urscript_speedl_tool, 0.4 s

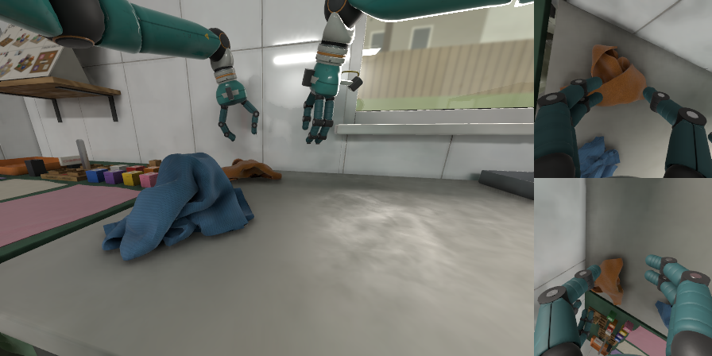R 110 1 470, -11 91 41, 10 42 -90, 59, tips 0 -39 146, 12 37 147, -12 38 147. L -77 7 591, 24 95 21, 97 -25 4, 54, tips 0 36 145, 12 -35 147, -12 -35 147. Base. Head 15 15. Camera 932, 0 26 97, 100 0 0

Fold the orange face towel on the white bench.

speedl(in_tool([0.000, 0.000, 0.000, 0.00, 0.00, 0.00]), a=5) # right
rq_move(135) # right
set_thumb([0.000, 0.000, 0.000]) # right
set_index([0.000, 0.000, 0.000]) # right
set_middle([0.000, 0.000, 0.000]) # right
speedl(in_tool([0.001, -0.006, 0.029, -0.09, 0.00, 0.62]), a=5) # left
rq_move(163) # left
set_thumb([0.000, -0.007, 0.000]) # left
set_index([0.000, 0.005, 0.000]) # left
set_middle([0.000, 0.008, 0.000]) # left
set_base([0.000, 0.000, 0.000])
set_head([0.00, 0.00])
